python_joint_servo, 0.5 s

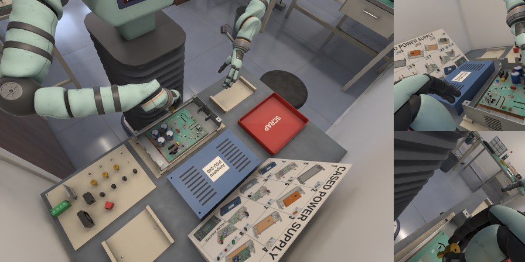R joints 51 55 -67 113 107 -61 -28, 344 -98 103, 0 0 -100, -20 98 0, 9, tips 13 27 104, 18 49 105, 4 49 106. L joints 56 74 -83 124 47 -14 65, 380 123 152, -12 -49 -86, -83 53 -18, 78, tips 12 6 104, 18 -84 105, 3 -85 106. Torso joints 323. Base. Camera 699 -352 731, -31 37 -88, 65 75 8
right.servo_j([0.889, 0.961, -1.170, 1.976, 1.862, -1.068, -0.486])
right.gripper.move(0.009)
right.move_thumb(0.013, 0.027, 0.104)
right.move_index(0.018, 0.049, 0.105)
right.move_middle(0.004, 0.049, 0.106)
left.servo_j([0.983, 1.295, -1.441, 2.159, 0.823, -0.244, 1.143])
left.gripper.move(0.078)
left.move_thumb(0.012, 0.006, 0.104)
left.move_index(0.018, -0.084, 0.105)
left.move_middle(0.003, -0.085, 0.106)
torso.move(0.323)
base.move(0.000, 0.000, 0.000)

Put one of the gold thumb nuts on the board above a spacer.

right.servo_j([0.966, 0.682, -1.248, 1.778, 1.950, -1.214, -0.679])
right.gripper.move(0.000)
right.move_thumb(0.013, 0.038, 0.101)
right.move_index(0.017, 0.044, 0.103)
right.move_middle(0.004, 0.044, 0.104)
left.servo_j([0.980, 1.295, -1.437, 2.161, 0.820, -0.246, 1.145])
left.move_thumb(0.012, 0.007, 0.104)
left.move_index(0.018, -0.085, 0.105)
left.move_middle(0.003, -0.084, 0.105)
